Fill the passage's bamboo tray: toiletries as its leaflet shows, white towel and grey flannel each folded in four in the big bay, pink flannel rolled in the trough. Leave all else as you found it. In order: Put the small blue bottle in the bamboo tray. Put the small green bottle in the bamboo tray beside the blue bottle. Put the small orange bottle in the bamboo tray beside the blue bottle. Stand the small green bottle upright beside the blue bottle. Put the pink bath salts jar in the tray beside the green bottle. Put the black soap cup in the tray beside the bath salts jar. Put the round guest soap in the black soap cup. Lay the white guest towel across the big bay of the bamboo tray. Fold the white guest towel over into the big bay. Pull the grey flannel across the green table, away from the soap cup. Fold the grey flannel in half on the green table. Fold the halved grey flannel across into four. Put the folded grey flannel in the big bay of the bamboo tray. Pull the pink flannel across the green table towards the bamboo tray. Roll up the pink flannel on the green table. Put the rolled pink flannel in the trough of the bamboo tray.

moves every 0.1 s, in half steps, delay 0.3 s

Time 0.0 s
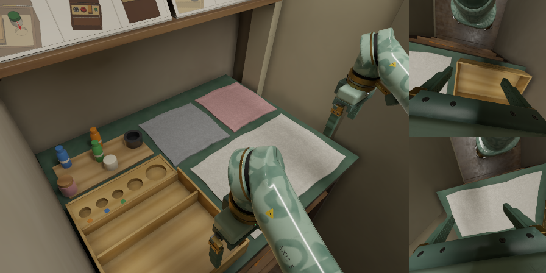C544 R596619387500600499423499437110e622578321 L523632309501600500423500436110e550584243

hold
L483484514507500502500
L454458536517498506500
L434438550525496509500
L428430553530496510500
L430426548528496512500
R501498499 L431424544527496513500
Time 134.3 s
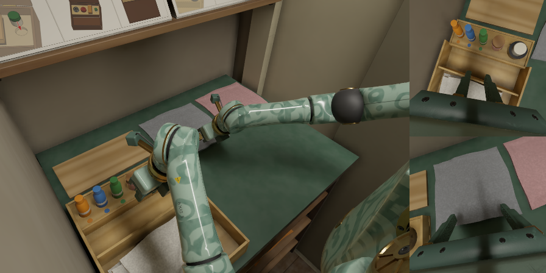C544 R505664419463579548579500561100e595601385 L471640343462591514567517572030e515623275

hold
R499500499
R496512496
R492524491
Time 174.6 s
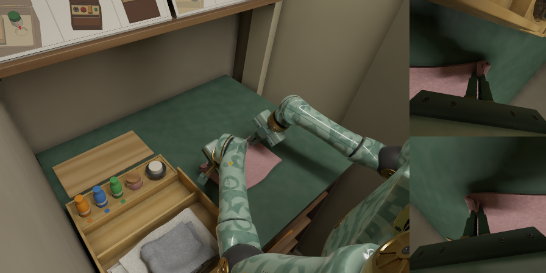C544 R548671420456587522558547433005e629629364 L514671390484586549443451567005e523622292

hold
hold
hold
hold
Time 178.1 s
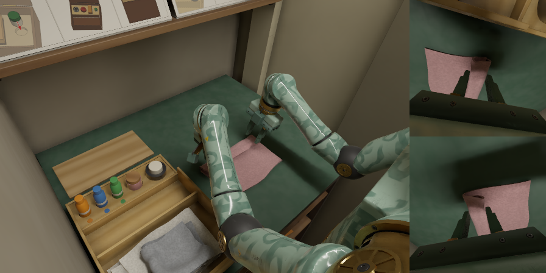C544 R548665421481598495564509424036e603635372 L513665391512598517435494576036e524626313

hold
hold
R500500500501500501512 L499502499501500501512
R497512503 L497512503
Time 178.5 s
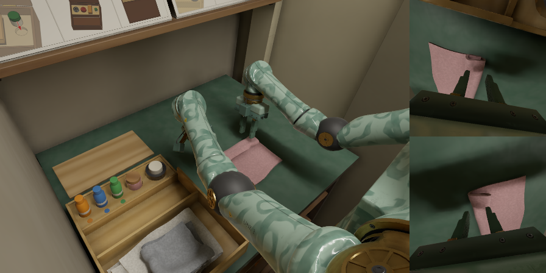C544 R544665424497597476564484425036e593622383 L510665395528596503436516575036e519611325

R496526504 L496524504500500500500
R496534504 L497532503
R497536503 L499534501
R499526499 L500526500
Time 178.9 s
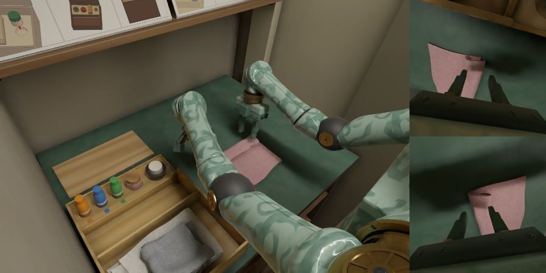C544 R544666424497597477564484425048e593622383 L510666395527596504436515575048e519612324

R500514497 L501514499
R500506497 L503506500
R501506499 L503506500
R501506499
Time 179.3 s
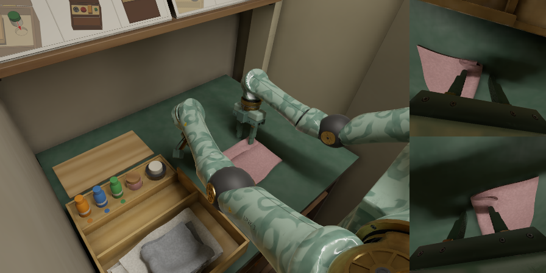C544 R543673425497597477564484425048e595622385 L509672395528596504436516575048e518609326

hold
hold
hold
L503502500
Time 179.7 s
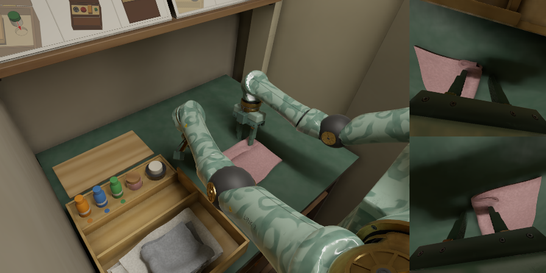C544 R543674425497597477564484425048e595622385 L510673395528596504436515575048e518609326

L503504500
hold
R500506497
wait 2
R513506482500500500460 L513504487500500500460
R523508472500500500460 L523506475500500500460
R520506478500500500466 L519504476500500500460
L506508492500500500500
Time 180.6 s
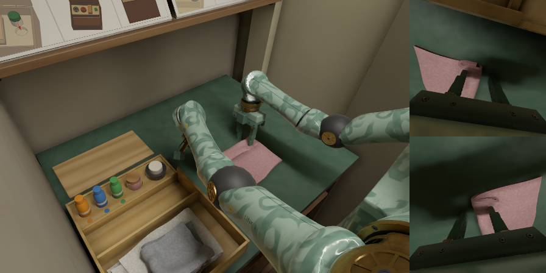C544 R543674425497597477564485425047e596622385 L510674395528596504436515575048e518609326

hold
hold
hold
hold
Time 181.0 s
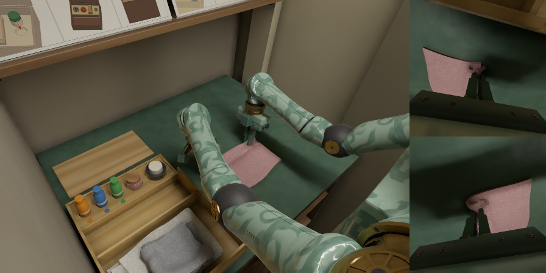C544 R546673421496597478564485425006e597626381 L513673392527596505436514576006e520617321

R510498493514500514500 L504502493515500507500
R516484488529500530500 L507490487532500516500
R522476482536500537500 L510482482541498525500
R522474482536500537500 L513478479542498532500
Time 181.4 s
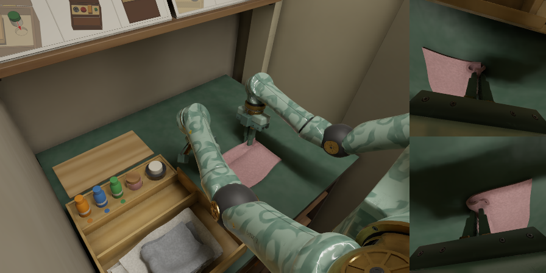C544 R546673421496597478564485425006e597626381 L513673392527596505436514576006e520617321

R520480481536500535500 L515482478540498539500
R522486479536500532500 L516488476539498546500
R522496476536498532500 L519496473535498542500
R522506476539498532500 L522506474531500534500
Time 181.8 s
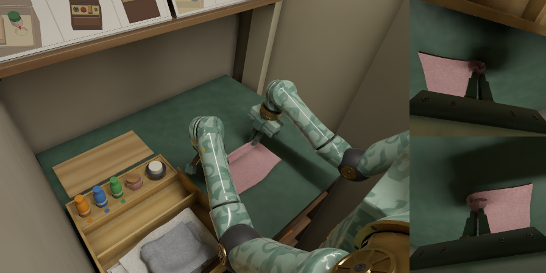C544 R549669418472596500563519425006e612640369 L515669390511595530435484575006e525634305

R522516476539500532500 L522516474526500527500
R522520476538500530500e602504432 L520524475522500520500
R519516482526500522500e572500447 L514520480515500513500
R510506490513500510500e534498475
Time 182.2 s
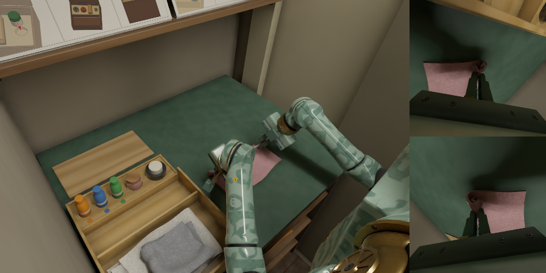C544 R553668413451584523556551434006e633647358 L519668385485584553444449565005e528643286

Re510500493 L500504497501500501500
hold
L500500497
R501500501
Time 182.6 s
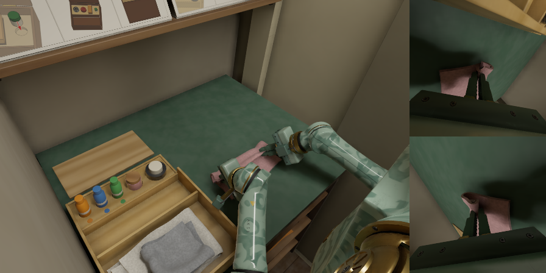C544 R556671410439570537546569445006e648647348 L522672381477575562450436559005e529645277

R501500501501500501530 L499502499500500500531
hold
hold
hold
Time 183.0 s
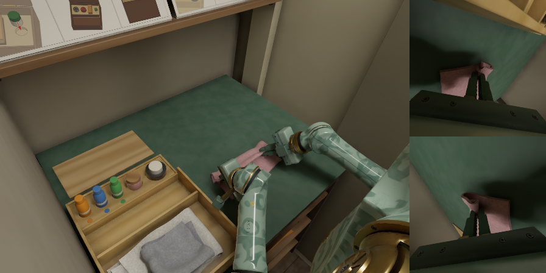C544 R556671410439570537546569445006e648647348 L522672381477575562450436558005e529645276

R509502492499494504500 L509502489490500493500
R512482486501484516500 L513482482480502486500
R510470487494480517500 L513468485475502480500
R504468496483482508500 L504464496472500474500
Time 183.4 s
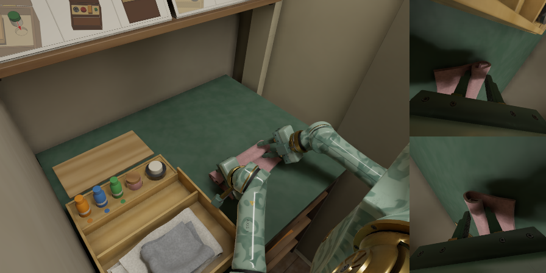C544 R556670410438568539545571446034e648647349 L521670382476573564451434557034e528645277

R493482507469488491500 L496480507469500471500
R486494514458494474500 L488492514467500471500
R484502518451498464500 L486498517467500474500
R484502518450500460500e419474600 L486500517467500474500
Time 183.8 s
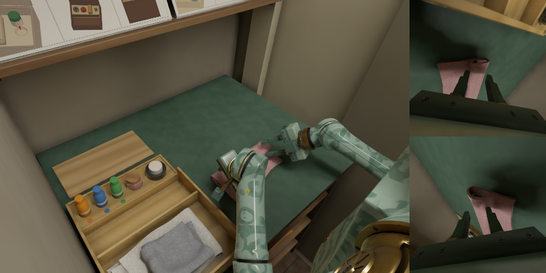C544 R558666409429563530544574449036e657645355 L523666379485583554445448565036e532644283

R486502517451500458500e416464595 L487502518468500473500e486454578
R486500517453500460500e416454592 L486500517468500473500e462448570
R486498520451500458500e418442588 L483500517468500473500e444440563
R486496520451500458500e412434579 L481498518468500473500e447430566
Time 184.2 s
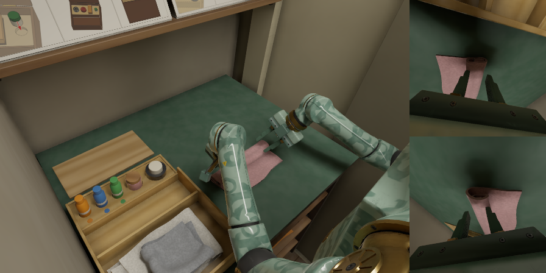C544 R555665412445583502559541430036e644641375 L520665382506595530436481575036e533638301

R488492514462500470500 L487498513475500480500e467440552
R494494506482500484500 L496498504487500490500
R501496499496500496500
L501498499
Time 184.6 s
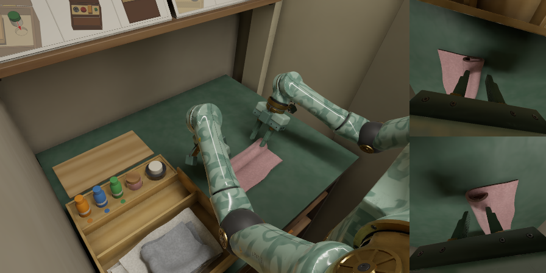C544 R552665416472591471564495424036e626630393 L517665386526596507436512576036e524625315

hold
hold
hold
hold
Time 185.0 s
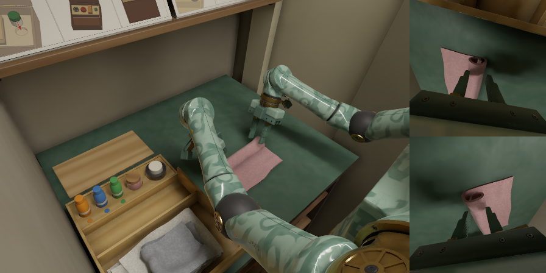C544 R551665417478590463564485424036e622626396 L516665387530595501437519575036e522621318

hold
L501500499
hold
hold
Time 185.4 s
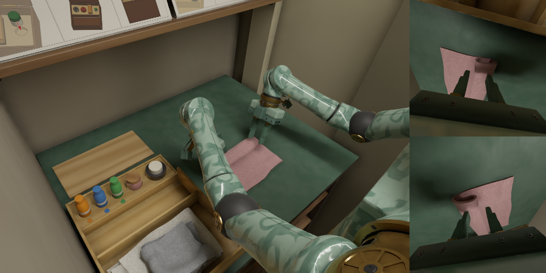C544 R551665417478590463564485424036e622626396 L516665387530595501437519575036e522621318

hold
R478500521 L480498522
R463500539 L465496542500498500500
R471498531 L468496533
R490498513500500500500
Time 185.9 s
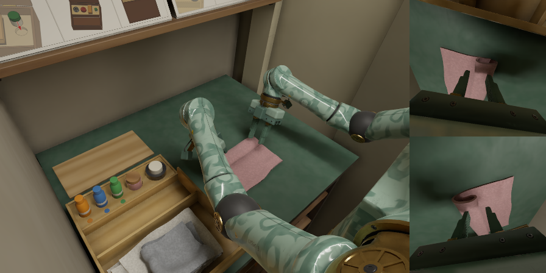C544 R551665417478590463564485424036e622626396 L517665387530595501437519575036e522621318

hold
R501498499
R499502499500500500512 L500502500500500500512
R493514504 L500514500
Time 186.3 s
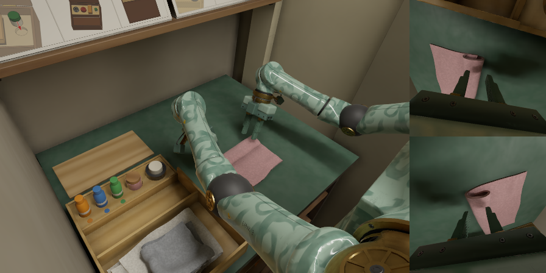C544 R546665422478590463564484425036e615622398 L511665393531595501436520575036e518612324

R489526508 L504526499
R491534506 L504534499
R496532501 L503532500
R500522497 L501522499
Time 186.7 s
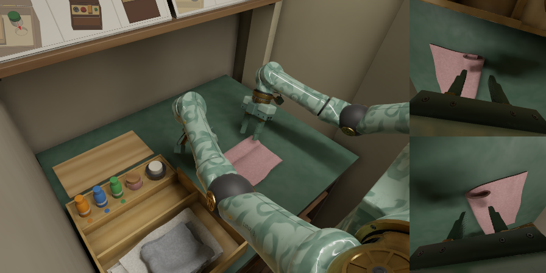C544 R545666423478590463564484425048e614621398 L512666393530595501436519575048e518612324

R500510497 L501510499
R499506496 L501506499
R499506496 L503504500
hold
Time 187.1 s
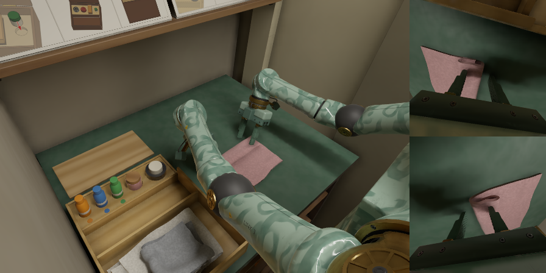C544 R544672423478590463564484425048e611621397 L512672393531595501436519575048e518612324

hold
hold
L501502499
R500502497
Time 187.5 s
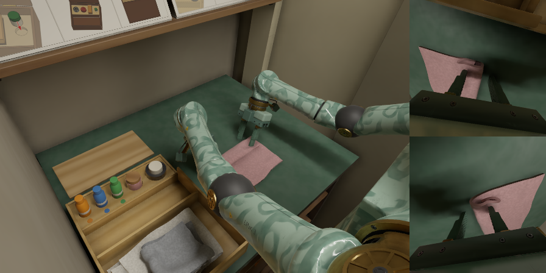C544 R544673423478590463564484425048e611622397 L513673393530595501436519575048e519612324

R500504497 L500502500
L500504500
hold
L501504499
hold
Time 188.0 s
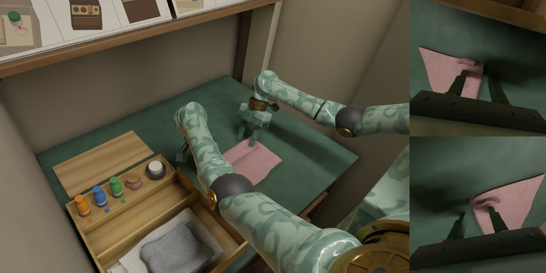C544 R544673423478590463564485425048e611622396 L513673393530595501436519575048e519612324

hold
R512504483500500500460 L514506486500500500460
R522506471500500500460 L525506474500500500460
R520506475500500500460 L520506475501500499460
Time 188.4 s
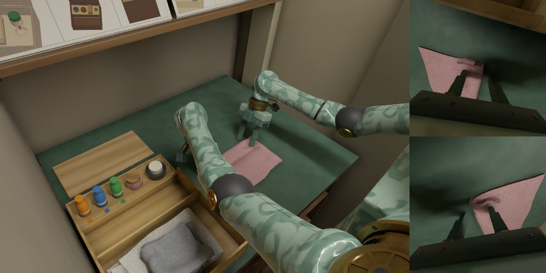C544 R544673423478590463564485425048e611622396 L513673393530595502436519575048e519612324

R506506492500500500493 L509506489
L500504500499500499466
hold
hold
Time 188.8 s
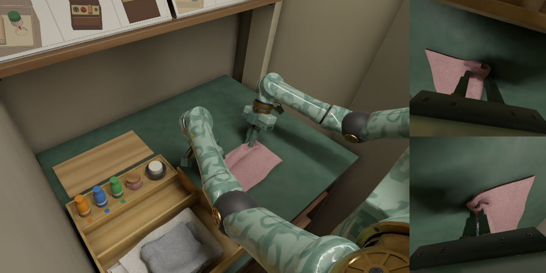C544 R546673419478590463564485425007e616625395 L516673389530595503436518575020e521619319

hold
hold
R507502499520500514500 L499498496511500506500
R514492495540500530500 L500490494524500513500
R520484492549500536500 L502482490528502517500
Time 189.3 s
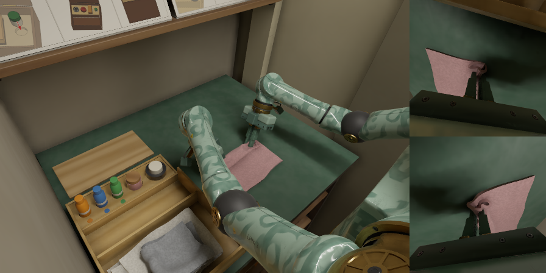C544 R546673419478590463564485425007e615625395 L516673389530595502436518575007e521619320

R521478490549500536500 L503480489529502519500
R520478489541500528500e572536445 L504482487535502522500
R520482486529502516500 L509484483541500528500
R520486481521504505500 L512488478545502532500
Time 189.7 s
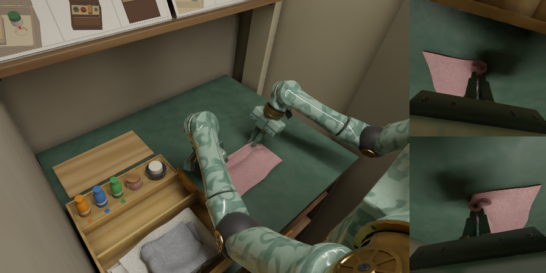C544 R549671418459590487564518425006e629634389 L516670388521596518436500576007e523628312

R523488478517506497500 L516492473547502535500
R523494478517506497500 L519494473546502536500
R524500479521508502500 L520498472540500533500
R526510478532510508500 L522506471528498526500
